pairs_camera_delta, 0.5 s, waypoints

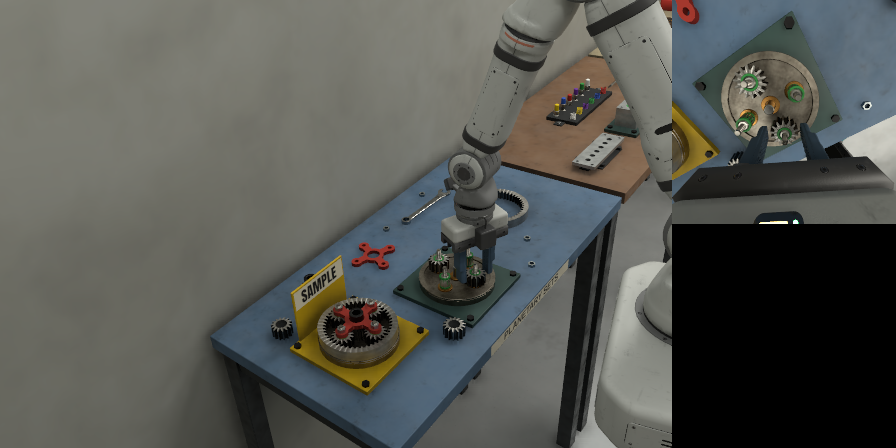R 256 86 1220, 11 83 54, 91 -30 27, 45. Base. Camera 814, -11 -83 -54

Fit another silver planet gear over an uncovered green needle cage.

position x=-19 y=-15 z=-49 rotation rx=+2.0 ry=+15.2 rz=+10.0 grip=+6 | base forward=+0 left=+0 turn_left=+0.0
